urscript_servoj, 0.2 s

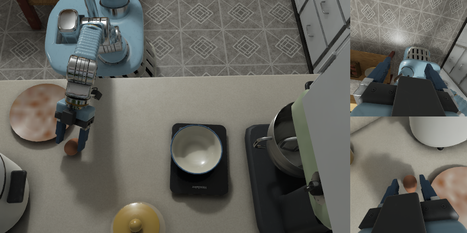R joints 82 7 -8 37 -16 77 22, 15 -798 976, -26 -63 -73, -92 39 0, 57. L joints -40 14 -21 58 -15 115 13, 425 202 945, 0 0 -100, 0 -100 0, 94. Torso joints 236. Camera 264 -1136 1887, 6 41 -91, 100 -5 4
servoj([1.4291, 0.1166, -0.1340, 0.6388, -0.2708, 1.3397, 0.3826]) # right
rq_move(99) # right
servoj([-0.6962, 0.2405, -0.3703, 1.0093, -0.2704, 2.0098, 0.2279]) # left
rq_move(0) # left
set_torso([0.236])

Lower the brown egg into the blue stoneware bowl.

servoj([1.4364, 0.1234, -0.1402, 0.6717, -0.2615, 1.3133, 0.3808]) # right
